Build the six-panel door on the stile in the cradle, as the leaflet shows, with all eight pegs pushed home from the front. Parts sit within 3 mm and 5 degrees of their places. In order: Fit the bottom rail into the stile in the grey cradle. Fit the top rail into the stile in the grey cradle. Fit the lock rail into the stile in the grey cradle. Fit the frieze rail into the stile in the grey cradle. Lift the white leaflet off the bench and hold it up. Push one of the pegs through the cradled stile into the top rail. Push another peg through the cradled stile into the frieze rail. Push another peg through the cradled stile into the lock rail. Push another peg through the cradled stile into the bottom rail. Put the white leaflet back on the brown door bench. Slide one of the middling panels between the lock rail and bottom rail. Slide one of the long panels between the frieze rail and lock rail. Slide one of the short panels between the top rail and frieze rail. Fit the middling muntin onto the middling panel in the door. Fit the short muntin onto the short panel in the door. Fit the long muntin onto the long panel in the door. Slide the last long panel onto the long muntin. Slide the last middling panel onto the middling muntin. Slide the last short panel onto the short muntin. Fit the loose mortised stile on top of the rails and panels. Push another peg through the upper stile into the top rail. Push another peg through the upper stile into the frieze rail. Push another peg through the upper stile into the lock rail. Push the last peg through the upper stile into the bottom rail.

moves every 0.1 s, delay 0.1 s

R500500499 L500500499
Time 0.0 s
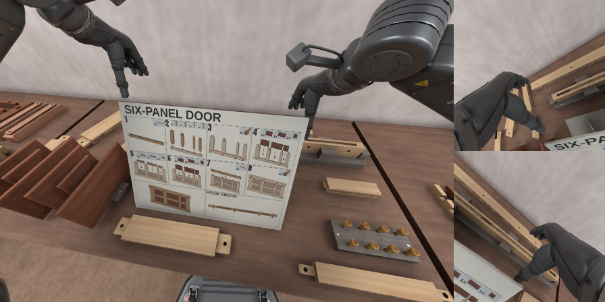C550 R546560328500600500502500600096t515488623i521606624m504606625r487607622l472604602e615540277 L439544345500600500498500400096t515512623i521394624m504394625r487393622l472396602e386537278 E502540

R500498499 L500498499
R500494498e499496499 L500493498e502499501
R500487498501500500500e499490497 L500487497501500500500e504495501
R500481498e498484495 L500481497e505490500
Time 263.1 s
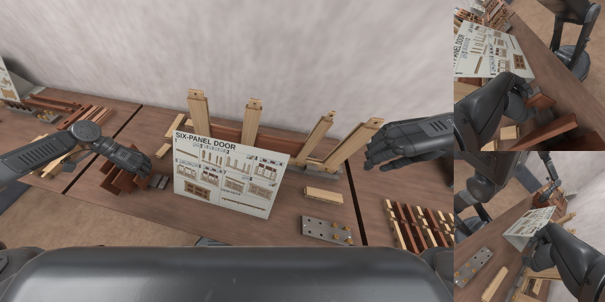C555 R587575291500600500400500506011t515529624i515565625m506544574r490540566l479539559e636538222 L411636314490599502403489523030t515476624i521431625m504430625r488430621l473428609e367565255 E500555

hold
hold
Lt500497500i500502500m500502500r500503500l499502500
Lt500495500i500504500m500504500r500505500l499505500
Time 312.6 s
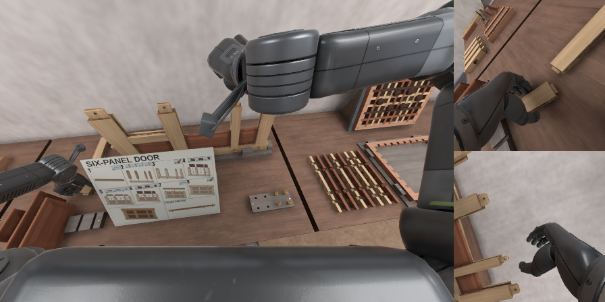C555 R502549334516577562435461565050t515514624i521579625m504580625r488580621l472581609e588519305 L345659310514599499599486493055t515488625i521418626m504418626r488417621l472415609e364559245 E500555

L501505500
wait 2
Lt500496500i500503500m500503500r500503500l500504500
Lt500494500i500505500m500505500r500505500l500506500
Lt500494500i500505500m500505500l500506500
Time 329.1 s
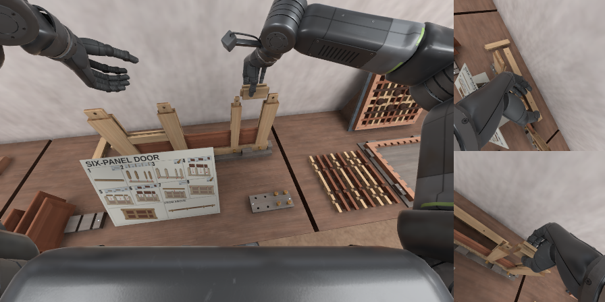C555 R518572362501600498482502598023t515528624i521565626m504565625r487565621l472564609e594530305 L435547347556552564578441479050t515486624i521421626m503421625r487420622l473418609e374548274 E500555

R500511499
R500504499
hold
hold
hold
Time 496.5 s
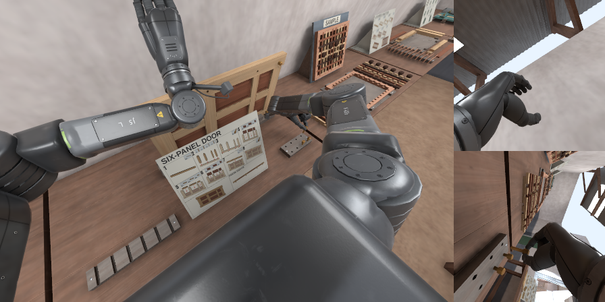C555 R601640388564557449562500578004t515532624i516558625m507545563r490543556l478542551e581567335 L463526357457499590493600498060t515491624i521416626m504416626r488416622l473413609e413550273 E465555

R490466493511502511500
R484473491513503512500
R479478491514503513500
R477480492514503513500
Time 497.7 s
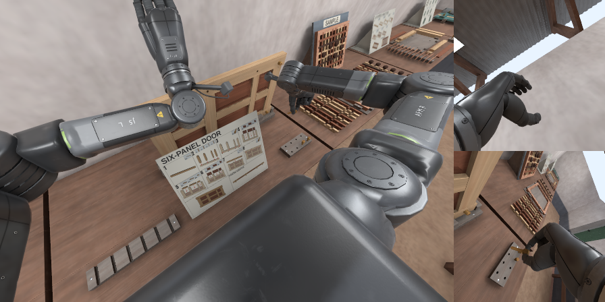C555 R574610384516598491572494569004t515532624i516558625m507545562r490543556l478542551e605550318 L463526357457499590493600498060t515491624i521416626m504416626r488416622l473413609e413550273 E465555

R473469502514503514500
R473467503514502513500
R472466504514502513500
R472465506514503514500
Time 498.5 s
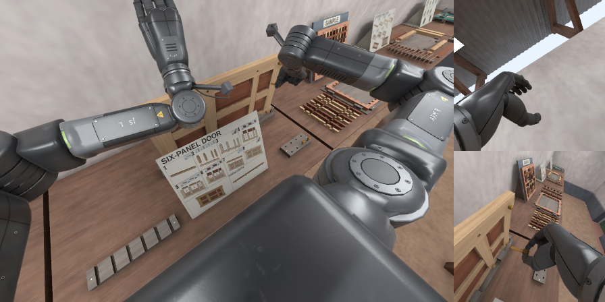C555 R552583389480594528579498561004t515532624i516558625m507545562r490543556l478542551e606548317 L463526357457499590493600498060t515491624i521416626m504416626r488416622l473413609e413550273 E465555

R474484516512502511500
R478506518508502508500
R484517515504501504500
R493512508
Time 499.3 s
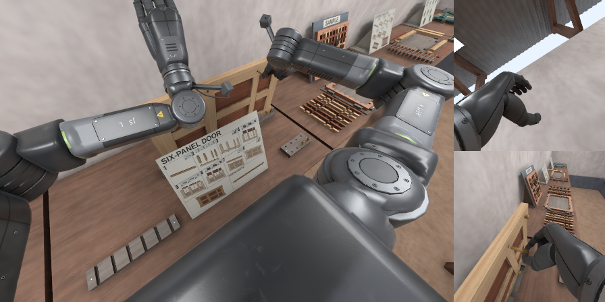C555 R539579399467583545581500559004t515532624i516558625m507545562r490543556l478542551e602549322 L463526357457499590493600498060t515491624i521416626m504416626r488416622l473413609e413550273 E465555

hold
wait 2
R499500501501498501500
R498501503502496501500
R497501503501496501500
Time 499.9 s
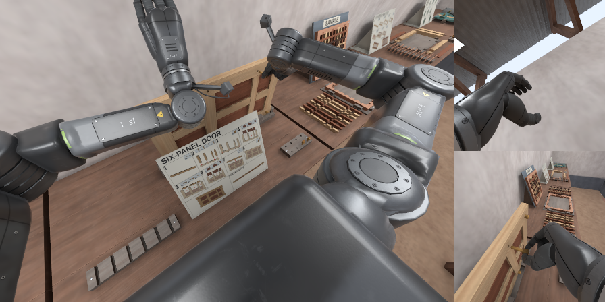C555 R539579399466582545580501559004t516532624i516558625m507545562r490543556l478542551e602549322 L463526357457499590493600498060t515491624i521416626m504416626r488416622l473413609e413550273 E465555

R497501502
R496500503
R496500503
hold
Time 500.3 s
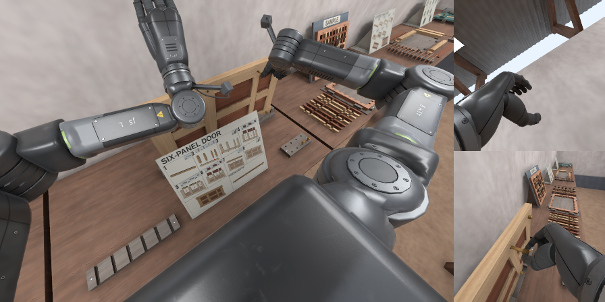C555 R538580400464582545578501562004t516532624i516558625m507545562r490543556l478542551e602549322 L463526357457499590493600498060t515491624i521416626m504416626r488416622l473413609e413550273 E465555

hold
hold
hold
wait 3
R496500503501500500500t501513496i501488496m500500501l500500501
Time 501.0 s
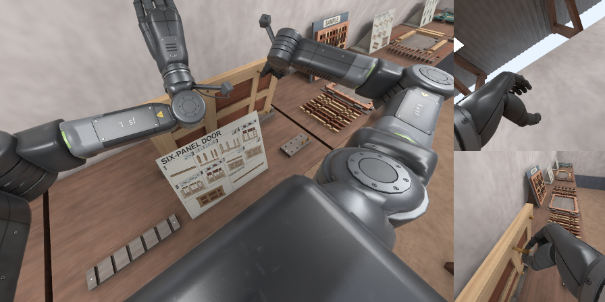C555 R538580401464582545578501562004t516532624i516558625m507545562r490543556l478542551e602549322 L463526357457499590493600498060t515491624i521416626m504416626r488416622l473413609e413550273 E465555

R493500507t501516495i502485495e494498507
R491501510t502516495e492498509
R491500510i503484494l501500500e491499510
R492501509m500500499e492501509
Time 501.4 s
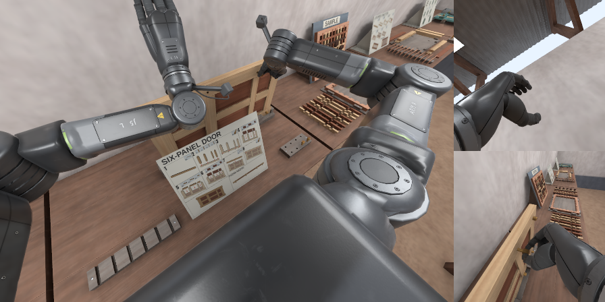C555 R535581405464581545578500562003t516533624i516558626m507545563r489543556l478542551e599550324 L463527357457499590493600498060t515491624i521416626m504416626r488416622l473413609e413550273 E465555

R494499507
R496499504
hold
hold
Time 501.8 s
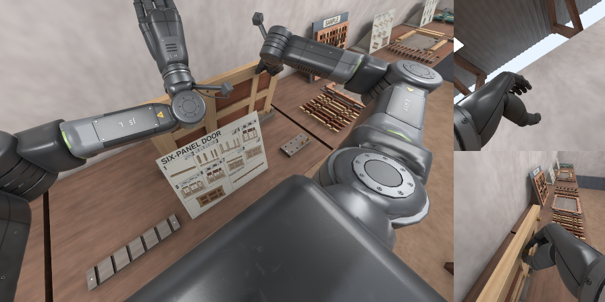C555 R533580407464581545578500562003t516533624i516558626m507545562r490543556l478542551e597549327 L463526357457499590493600498060t515491624i521416626m504416626r488416622l473413609e413550273 E465555

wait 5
Rt501511497i502488496
Rt500504499i500496499
Rt500499500i500501500
Rt500499500i500501500
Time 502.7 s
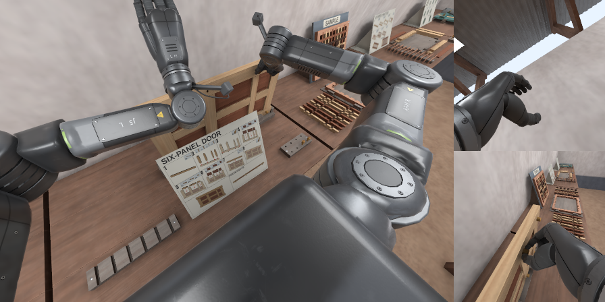C555 R533580407464581545578500562004t516533624i517558626m507545562r490543556l478542551e596549327 L463526357457499590493600498060t515491624i521416626m504416626r488416622l473413609e413550273 E465555

Rt500498500i500502500
Rt500498500i500502500
Rt500496500i499506500m500500502r500499501l500499501
Ri499507499r500500503l500500503
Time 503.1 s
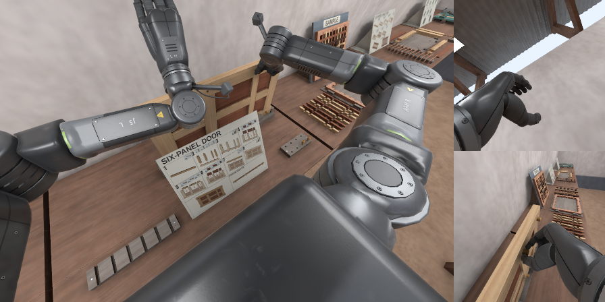C555 R533580407464581545578500562007t516530624i516560626m507545562r490543556l478542551e596549327 L463526357457499590493600498060t515491624i521416626m504416626r488416622l473413609e413550273 E465555

Rt500499500i499506499m500499507r500499504l500499504
Ri499504499m500499504r501496505l501498506
Ri499502500m499499507r500498506
Rt499501500i499500500m499500505l500500502
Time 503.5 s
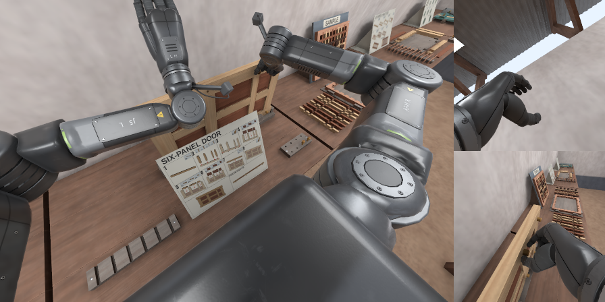C555 R533580407464581545578500562013t516528624i515567625m507544568r490541560l478540555e596549327 L463526357457499590493600498060t515491624i521416626m504416626r488416622l473413609e413550273 E465555

Ri499499500m500500505r500501503l500500502
Ri500497500r500500502
hold
Rl501499501
Ri500498500
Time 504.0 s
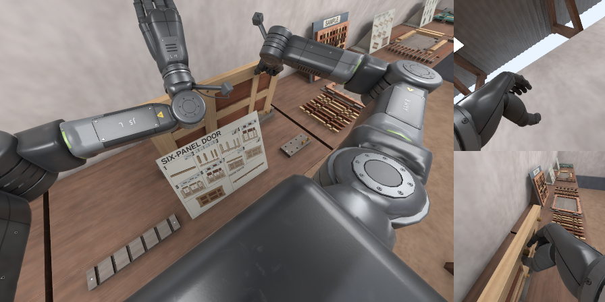C555 R533580407464581545578500562011t515529624i515566625m507543574r490540566l478540559e596549327 L463526357457499590493600498060t515491624i521416626m504416626r488416622l473413609e413550273 E465555

hold
R502495496
R506485490
R513474484499500500500t500497500i500503500
R520468479497500498500
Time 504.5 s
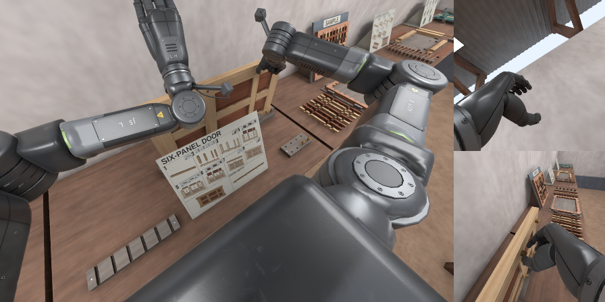C555 R535576405464581545578500562011t515529624i515565625m507544574r490540566l479539560e598549326 L463526357457499590493600497060t515491624i521416626m504416626r488416622l473413609e413550273 E465555

R530475480493499495500
R539491485488498492500
R546508490485498490500
R547519492484498489500
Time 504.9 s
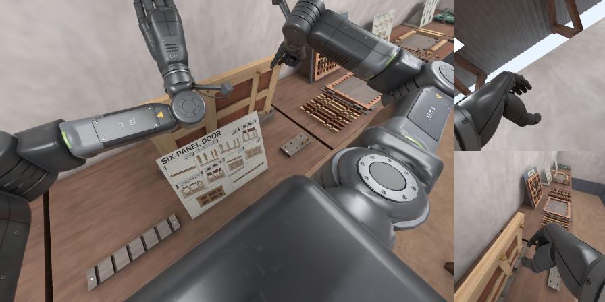C555 R549569398470589535577502563015t515526624i515567625m507544574r490540566l479539560e604547320 L463526357457499590493600498060t515491624i521416626m504416626r488416622l473413609e413550273 E465555

R544525493484498488500
R542528493484498488500
R540530494485499488500
R537530494485499488500
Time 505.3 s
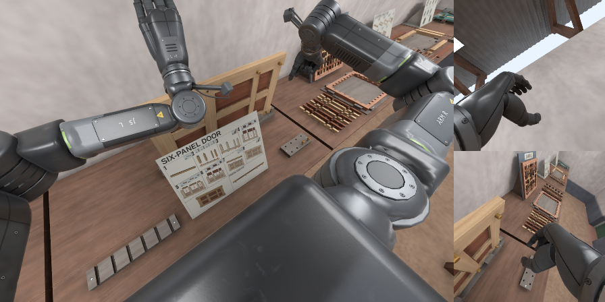C555 R566578395482597515576504565015t515526624i515567625m507544574r490540566l479539560e608547315 L463526357457499590493600498060t515491624i521416626m504416626r488416622l473413609e413550273 E465555

R535531493485499487500
R532531493485500487500
R530532493486500487500
R527532492486500488500
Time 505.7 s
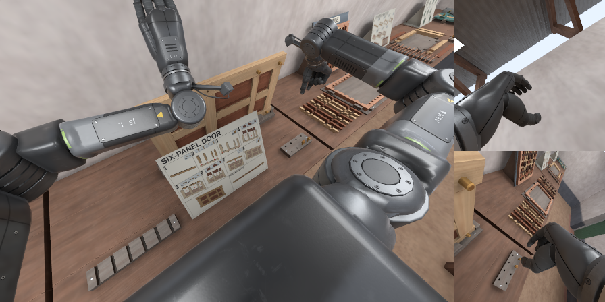C555 R581591392500600494576504565015t515526624i515567625m507544574r490540566l479539560e608548314 L463526357457499590493600498060t515491624i521416626m504416626r488416622l473413609e413550273 E465555

R526532492486500487500
R524532492485500487500
R522532492485501487500
R520532491486501487500
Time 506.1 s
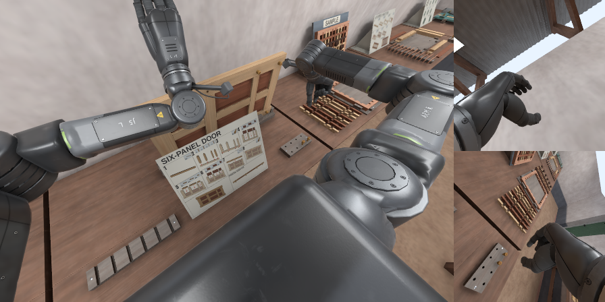C555 R594605388519594471577504564015t515526624i515567625m507544574r490540566l479539560e606549317 L463526357457499590493600498060t515491624i521416626m504416626r488416622l473413609e413550273 E465555

R518532491486501487500
R517532491486501487500
R515533491485501487500e482510518
R513533491486501488500
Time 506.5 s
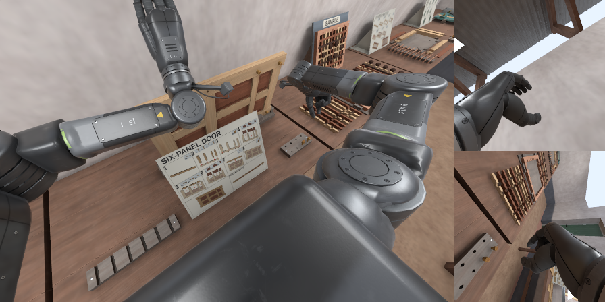C555 R603618384535581453579502562015t515526624i515567625m507544574r490540566l479539560e601553323 L463526357457499590493600497060t515491624i521416626m504416626r488416622l473413609e413550273 E465555

R510532492486502488500
R508534492486502487500
R505536494488501490500
R502539497493501494500
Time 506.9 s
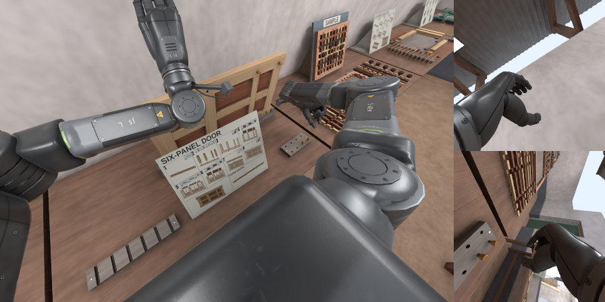C555 R607629381545564438580501560015t515526624i515567625m507544574r490540566l479539560e590559331 L463526357457499590493600498060t515491624i521416626m504416626r488416622l473413609e413550273 E465555

R500532498497500497500
R499518499
hold
hold
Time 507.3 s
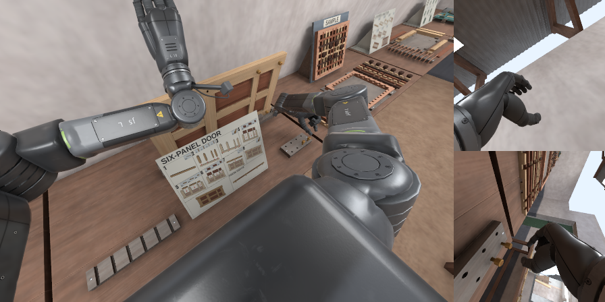C555 R608641380548557434581500559015t515526624i515567625m507544574r490540566l479539560e582567335 L463526357457499590493600497060t515491624i521416626m504416626r488416622l473413609e413550273 E465555

R500499499
hold
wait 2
R499506500
R499513500501500500500
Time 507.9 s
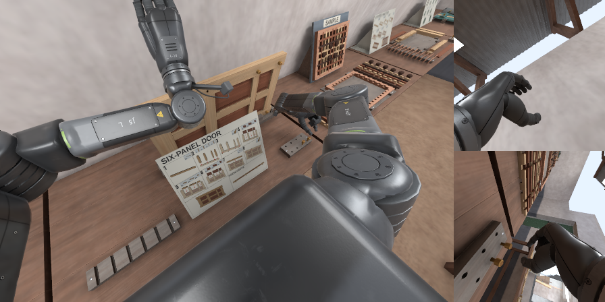C555 R608641380548557434580500559015t515526624i515567625m507544574r490540566l479539560e582567335 L463526357457499590493600498060t515491624i521416626m504416626r488416622l473413609e413550273 E465555

R499521500
R499524499
R499522499
R499517499
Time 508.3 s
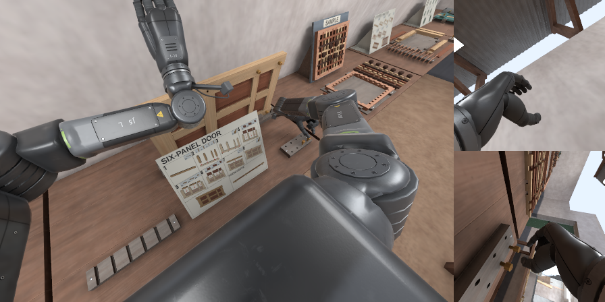C555 R608647380548558434581500559015t515526624i515567625m507544574r490540566l479539560e578572335 L463526357457499590493600497060t515491624i521416626m504416626r488416622l473413609e413550273 E465555

R499510499
hold
hold
hold
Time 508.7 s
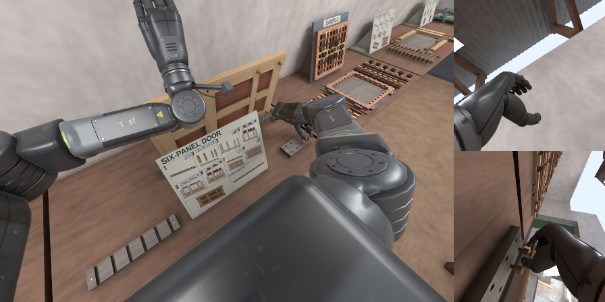C555 R608653380548558434581500559015t515526624i515567625m507544574r490540566l479539560e575576335 L463526357457499590493600497060t515491624i521416626m504416626r488416622l473413609e413550273 E465555

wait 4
R500500499500501499500
Rt500504500i500498500
R500500499500500499500t500506500i500496500
Rt500506500i500496500
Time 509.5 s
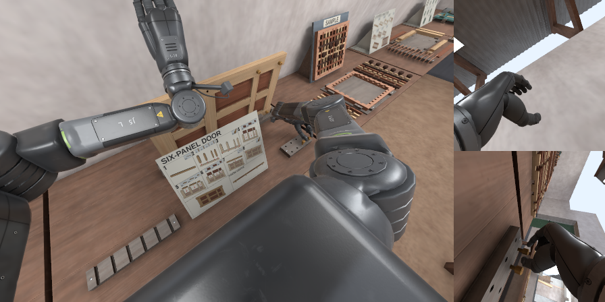C555 R608653380548558434581499559015t515526624i515567625m507544574r490540566l479539560e574576336 L463526357457499590493600498060t515491624i521416626m504416626r488416622l473413609e413550273 E465555

Rt500505500i500496500
Rt500504500i500496500
Rt500504500i500496500
Rt500505500i500495500
